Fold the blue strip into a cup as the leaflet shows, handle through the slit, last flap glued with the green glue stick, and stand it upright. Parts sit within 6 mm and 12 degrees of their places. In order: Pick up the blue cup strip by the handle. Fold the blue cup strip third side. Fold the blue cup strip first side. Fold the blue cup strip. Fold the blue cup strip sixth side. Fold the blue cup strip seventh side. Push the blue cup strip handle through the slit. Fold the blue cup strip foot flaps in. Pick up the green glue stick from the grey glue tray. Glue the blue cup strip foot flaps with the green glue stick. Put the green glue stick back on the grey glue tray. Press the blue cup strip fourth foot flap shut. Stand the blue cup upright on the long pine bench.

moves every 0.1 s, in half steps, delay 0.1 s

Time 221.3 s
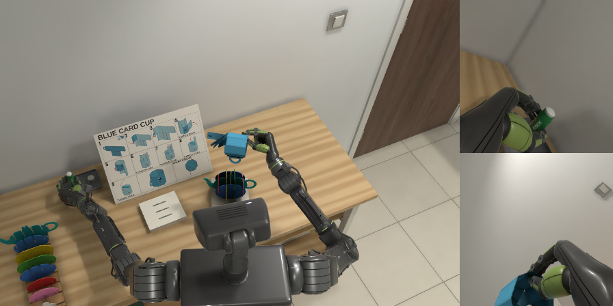C551 R523814518406493532532464587000t515541624i523549625m507551625r490543556l478542551e605863431 L355894521484528595599505515021t516471624i524435626m507435626r490458557l478459552e428873418

Lt500505500i500495500m500495500
Lt500511500i500490500m500490500r500501504l500502502
Lt500509500l501502503
Li500495500l501502503
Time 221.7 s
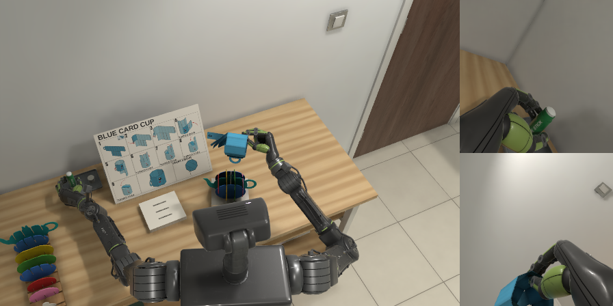C551 R522814518406493532532464587000t515541624i523549625m507551625r490543556l478542551e605863431 L355895521484528595599505515037t516479624i524427626m507427626r490459559l478460553e428873418

Lt499502500r500500502l500500505
Lr500500502l500500504
L501494494r500500502
L503490479r500500502
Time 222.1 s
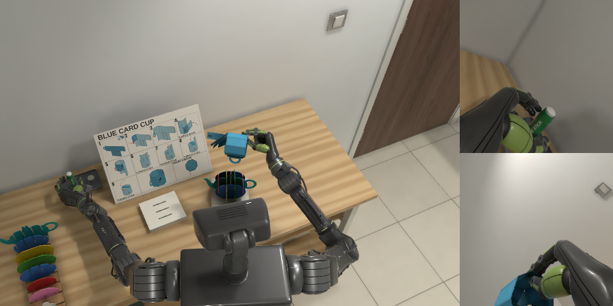C551 R522814517406493532532464587000t515541624i523549625m507551625r490543556l478542551e605863431 L355894521484528595599505515044t515482624i524424626m507424626r490459563l478461558e428873418

L505484463t500505500i500495500m500495500r500500502
L508476456500500502500t500510500i500490500m500490500r500500502
L512464458
L516442469t500506500l500500501
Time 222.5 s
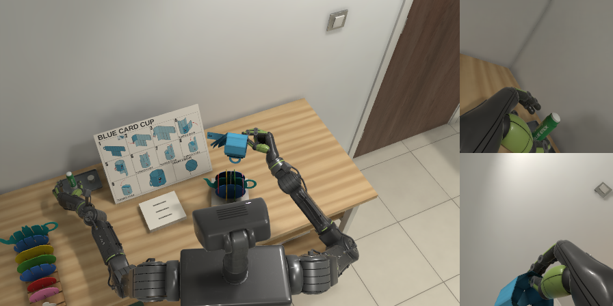C551 R522814517406493532532464587000t515541624i523549625m507551625r490543556l478542551e605863431 L356891514484528595599506515057t515489624i524417626m507417626r490459565l478461559e427877409

L517422477500500500500e468498458
L519412477r500501501e464494461
L520410471e467494464
L521408461l501500500e468492462
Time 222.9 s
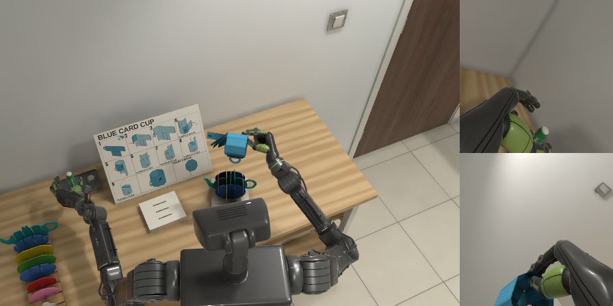C551 R522814518406493532532464587000t515541624i523549625m507551625r490543556l478542551e605863431 L360875509484528595599506515064t515493624i524414626m507414626r490460566l478461560e421877399

Rt508535480i495480490 L526406454e470490462
L534412459e478492471
L544420469502504500500
L559434485504518497500
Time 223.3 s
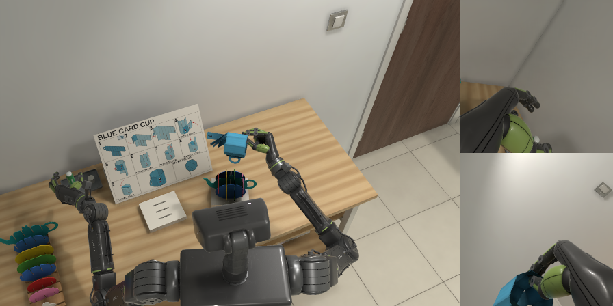C551 R522814517406493532532464587000t515541624i523550626m507551625r490543556l478542551e605863432 L366856500484528595599506515064t515493624i524414626m507414626r490460566l479461560e415876391

L571446502505534495500
L585456518507540495500e467478481
L595464527507542493500e471478492
L599466530507542493500e476480503
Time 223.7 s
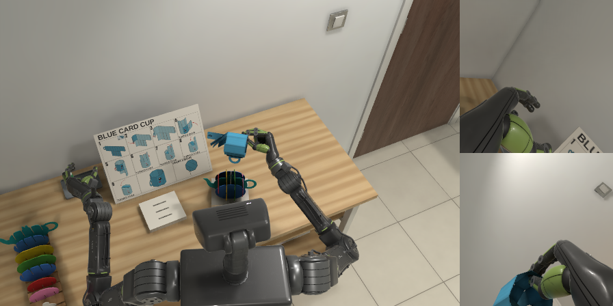C551 R522814517406493532532464587000t515541624i523550626m507551625r490543556l478542551e605863432 L384845502509524597600501491064t515493624i524414626m507414626r490460566l479461560e410873387

L600466532509542493500e477480511
L600468534509540495500e476478518
L600466534507540495500e477476524
L600466534507542493500e478474531
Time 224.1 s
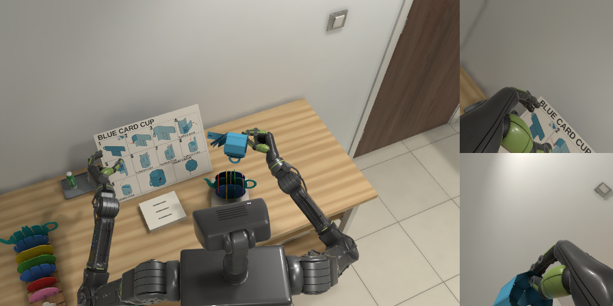C551 R522814518406493532532464587000t515541624i523550626m507551625r490543556l478542551e605863432 L407839509538518591592498461064t515493624i524414626m507414626r490460566l479461560e405869390

L600466534507542493500e479472537
L600466534507542493500
L598466534507540493500
L598466536507540493500
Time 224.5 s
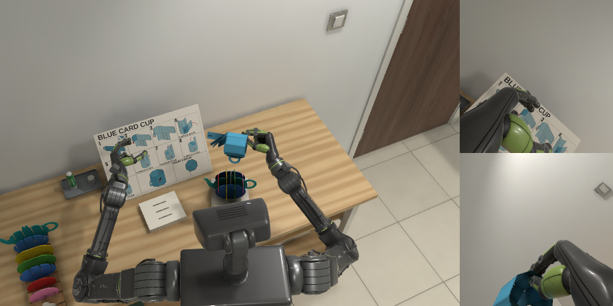C551 R522814518406493532532464587000t515541624i523550626m507551625r490543556l478542551e605863431 L430832516565511575576495435064t515493624i524414626m507414626r490460566l479461560e401863398

L600466536507542495500
L602466536509542495500
L600468536509540493500e500454567
L596470533507538493500
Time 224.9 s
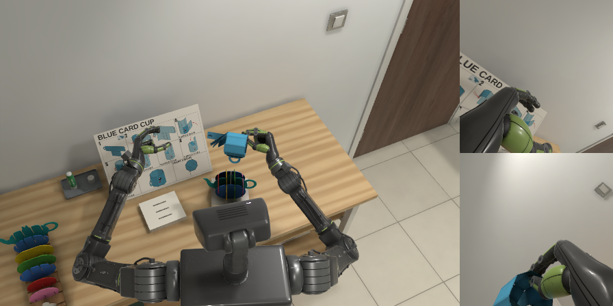C551 R522814518406493532532464587000t515541624i523550626m507551625r490543556l478542551e605863431 L453826523586504551551496414064t515493624i524414626m507414626r490460566l479461560e400856410

L589472526505532495500
L583480512504518497500
L575488499502506500500
L569492490
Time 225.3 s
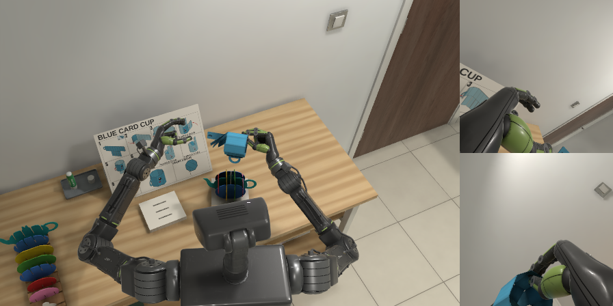C551 R522814518406493532532464587000t515541624i523550626m507551625r490543556l478542551e605863431 L473821526594499534534498406064t515493624i524414626m507414626r490460566l479461560e404850423

L561494489
L539496492
hold
hold
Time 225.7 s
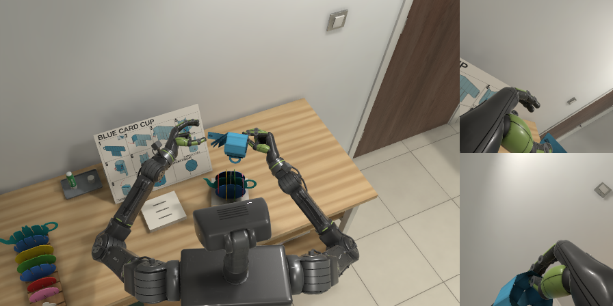C551 R523814517406493532532464587000t515541624i523550626m507551625r490543556l478542551e605863431 L483821525594499534534498406064t515493624i524414626m507414626r490460566l479461560e412856427

hold
L517500493496502501500
L537504489490502501500
L540504482492502501500
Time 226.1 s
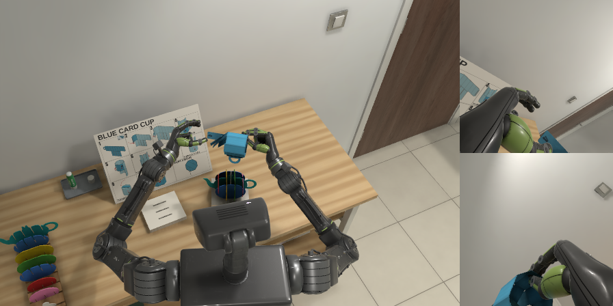C551 R522814517406493532532464587000t515541624i523550626m507551625r490543556l478542551e605863431 L485821524594501533533496406064t515493624i524414626m507414626r490460566l479461560e413856427

L531506479496502501500
L525506476
L521508475498500500500
L523506474
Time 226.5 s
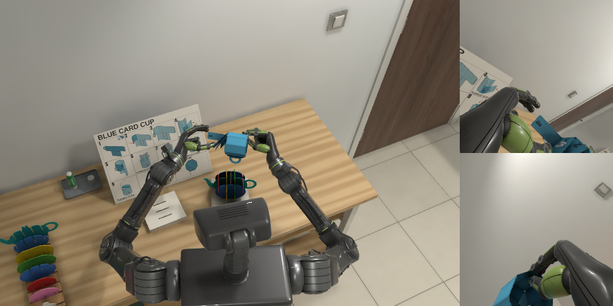C551 R523814518406493532532464587000t515541624i523550626m507551625r490543556l478542551e605863431 L492823520595502532532493406064t515493624i524414626m507414626r490460566l479461560e417859427

L525504476e514514496
L527504480e516514498
Rt506535481i495481490m497481488 L528502484t500494500i500505500m500506500e518512501
L519500489t500488500i500511500m500512500
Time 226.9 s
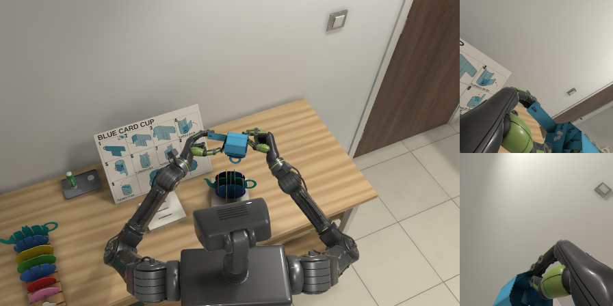C551 R523814517406493532532464587000t515541624i523550626m507551625r490543556l478542551e605863431 L497824515595502532533493406064t515493624i524414626m507414626r490460566l479461560e420863426

L507498493i500511500m500512500
L503498493t500490500i500512500m500513500
L501498492t500491500i500506500m500506500
L501498492t500497500i500506500m500505500
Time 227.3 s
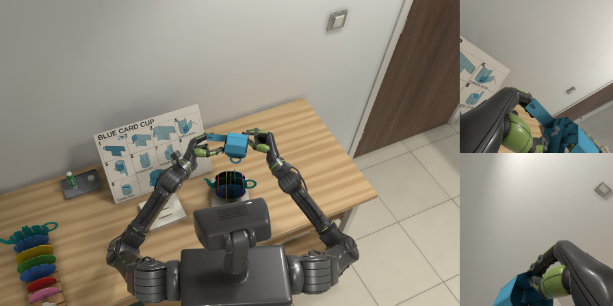C551 R523814518406493532532464587000t515541624i524550625m506551625r490543556l478542551e605863431 L499824514595502532532493406036t515480625i524428626m507429626r490460566l479461560e422864426

L501498492t500497500
L503496492t500498499i499504499m500503499r500500499
L503496492t501493499i499505499m499504499r500500497l500500498
L503496490t501493499
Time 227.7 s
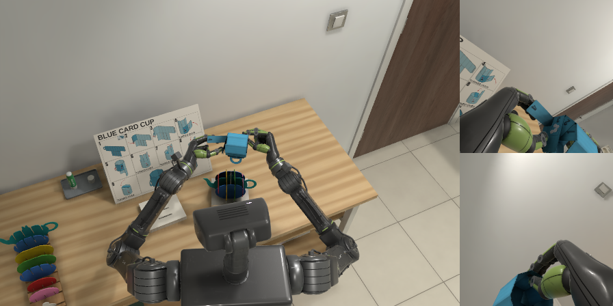C551 R523814517406493532532464588000t515541624i524550625m506551625r490543556l478542551e605863431 L500824513595502532532493406027t515475624i524432625m507433625r490460566l479461560e423865426

L503498490r500500497l501500497
L503498492t500498500r500500497
L501498492t499501500i500499500m500499500r500500497l501500497
L501498492t499502500r500499498l500499498
